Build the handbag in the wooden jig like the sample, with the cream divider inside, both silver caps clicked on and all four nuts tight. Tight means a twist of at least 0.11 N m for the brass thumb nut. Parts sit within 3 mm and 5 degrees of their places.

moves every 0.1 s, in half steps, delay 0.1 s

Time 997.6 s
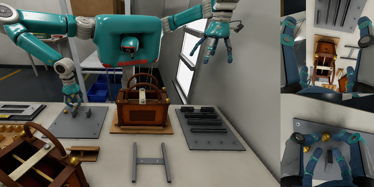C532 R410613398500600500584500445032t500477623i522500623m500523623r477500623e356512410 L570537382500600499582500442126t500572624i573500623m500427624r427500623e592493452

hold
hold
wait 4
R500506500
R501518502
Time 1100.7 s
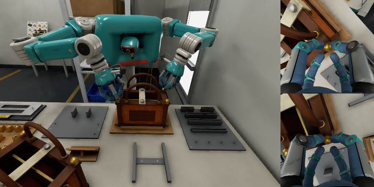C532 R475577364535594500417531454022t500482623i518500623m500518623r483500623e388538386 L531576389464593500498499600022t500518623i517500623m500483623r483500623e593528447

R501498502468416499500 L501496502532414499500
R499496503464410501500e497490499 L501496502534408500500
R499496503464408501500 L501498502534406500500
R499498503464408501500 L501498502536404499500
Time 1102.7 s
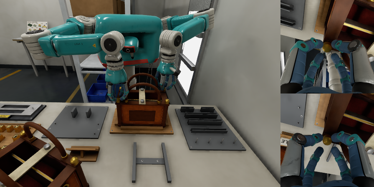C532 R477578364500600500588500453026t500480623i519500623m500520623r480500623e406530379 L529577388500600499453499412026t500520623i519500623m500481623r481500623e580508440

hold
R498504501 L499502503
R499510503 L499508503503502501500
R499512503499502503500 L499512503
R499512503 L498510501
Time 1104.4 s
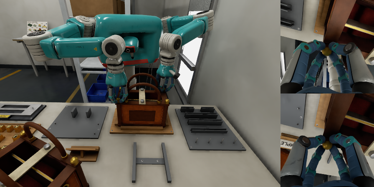C532 R477581364499600500588501452015t500486623i514500624m500514624r486500623e406531379 L529580389500600500452500412013t500513623i514500623m500486623r487500623e579510439

R499496503500504500500 L499496503500506500500t500478484i466500473m500533475r532500474
R501494502500532500500i462500465r538500465 L499494503500532500500t500475481i464500468m500535470r534500470
R500494500500560500500t500525480m500462465 L499494503500558500500t500473478i461500464m500537466r536500466
R498494501499572498500 L499494503500570500500t500475481i464500468m500535470r534500470
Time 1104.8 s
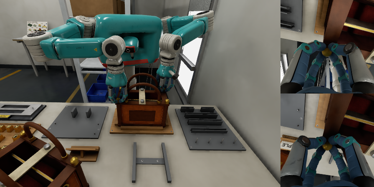C532 R477581364499600500583501444012t500488622i512500622m500513623r487500622e407532379 L529580388500600500443500418011t500512622i512500623m500487622r488500622e579511439

R499494503499568498500e497496499 L499494503500568500500t500475480i463500467m500536469r535500469
R499494503500544500500 L499494503498542501500t500474479i462500465m500537467r536500467
Rt500519487i469500476m500469476r530500477 L500494504500514500500t500480486i468500476m500531477r529500477
Rt500507496i488500494m500488494r512500494 Lt500493496i488500494m500512494r512500494
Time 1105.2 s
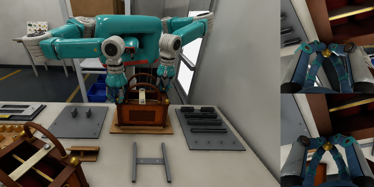C532 R477581364499600500550500414011t500488621i512500622m500513622r488500622e406532379 L529580388500600500414500450011t500511622i512500622m500487622r488500622e580512439

Rt500499500i501500500m500501500r499500500 Lt500501500i501500500m500499500r499500500
Rt500498500i502500500m500502500r498500500 Lt500502500i502500500m500498500r498500500
Rt500498500i502500500m500503500r497500500 Lt500503500i503500500m500497500r497500500
Rt500497499i503500499m500504499r496500499 Lt500503499i503500499m500497499r497500499
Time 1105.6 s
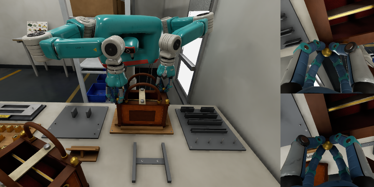C532 R477581364499600500550500413015t500486622i515500623m500515623r486500623e406532379 L529580389500600500413500451016t500514622i515500623m500485623r486500623e579512439

Rt500494500i506500500m500507500r493500500 Lt500507500i507500499m500494500r493500500
Rt500493501m500506500 Lr494500500
Rt500496502m500504501 Li504500501m500496501r495500501
Lt500502501i502500501
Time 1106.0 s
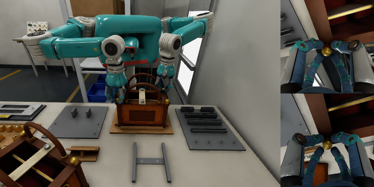C532 R477581364499600500549500413026t500480622i519500623m500520623r481500622e406532379 L529580389500600500413500451026t500520622i520500622m500480623r481500622e580512439

R499498503500496500500 L501496502498496501500
R499498503500470500500 L501496502500470500500
R501496502500442500500 L499498503500442500500
R500496500500430500500 L498498501500428500500
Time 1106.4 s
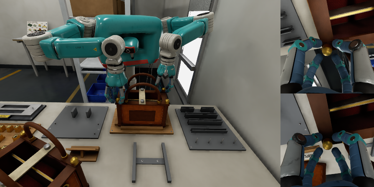C532 R477581364499600500558501418029t500479623i521500623m500522623r478500623e406532379 L529579389500600500418500443030t500522623i522500623m500478623r479500623e580512439

R498498501500432500500 L500496500500432500500e496486500
R499498503500458500500 L501496502500458500500
hold
R501498502500498500500 L499500503
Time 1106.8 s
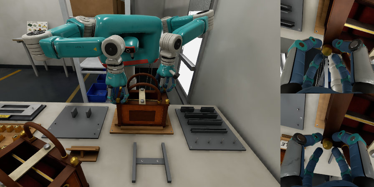C532 R477581364499600500587501451029t500479623i521500623m500522623r478500623e406531379 L529579388499600500451500413030t500522623i522500623m500478623r479500623e579510439

Rt500505500i496500500m500496500r503500501 Lt500496500i495500500m500504500r504500500
Rt500506500i495500500m500495500r504500501 Lt500495500m500505500r505500500
R499496503t500506500i495500500m500495500r505500500 L499496503t500495500i494500500m500505500
Rt500506500i495500500m500494500r506500500 Lt500495500i494500500m500505500r505500500
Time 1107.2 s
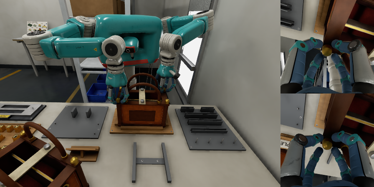C532 R477581364499600500588501452024t500482624i519500623m500520623r480500624e407531379 L529580388499600500452500412025t500519623i519500623m500480623r481500623e579510439

Rt500506500i495500500m500494500r506500500 Lt500495500i494500500m500505500r505500500
Rt500502500i495500500m500494500r506500500 Lt500495500i494500500m500505500r505500500
Rt500500499i494500500m500498500r506500500 Lt500498500i499500499m500506500r505500500
Rt500509496i491500495m500490495r510500495 Lt500498499i496500498m500503499r502500499
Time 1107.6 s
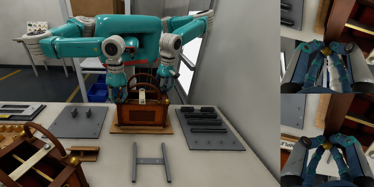C532 R477581364499600500588501452016t500486624i514500624m500515624r486500625e406531379 L529580389499600500452500412016t500514624i515500625m500485624r486500624e579510439

Rt500521488i475500483m500474483r526500483 Lt500487492i479500488m500519489r518500489
Rt500530478i464500467m500463467r537500466 Lt500476484i466500475m500532475r531500476
R499496503498504501500t500531475i461500463m500461462r539500462 L499496503500504500500
R501494502498532501500i462500465m500461464r538500464 L499494503500530500500t500477484i467500474m500531475r531500476
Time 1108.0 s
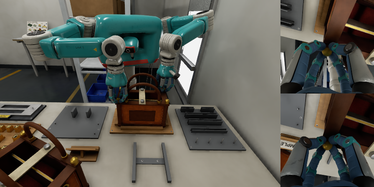C532 R477581364499600500588501452011t500488623i513500623m500513623r488500623e406531379 L529580389499600500452500412012t500513623i513500623m500487623r488500622e579510439

R501494502500560500500t500530476 L499494503500560500500t500475482i465500471m500534471r533500472
R501494502499572498500t500530477 L499494503498572501500t500473479i462500466m500537467r536500468
R498494501499568498500 L499494503498568501500t500472478i461500464m500538465r537500466
R498494501500544500500 L499494503500544500500
